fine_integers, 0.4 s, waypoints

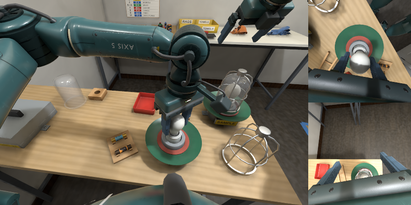R 609 -206 273, 52 10 -85, 21 -98 2, 110. L 346 -17 117, -1 0 -100, -63 77 1, 55. Base. Head 7 42. Camera 112 11 406, 74 10 -67, 13 -99 0
60885,-20583,27331,-29647,-3274,-8420,10988,34608,-1734,11674,10549,-29507,-127,5461,0,0,0,1296,7335

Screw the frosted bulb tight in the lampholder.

60856,-20585,27356,-29645,-3275,-8424,10988,34616,-1775,11897,21828,-22530,-137,5461,-1,0,0,1292,7334
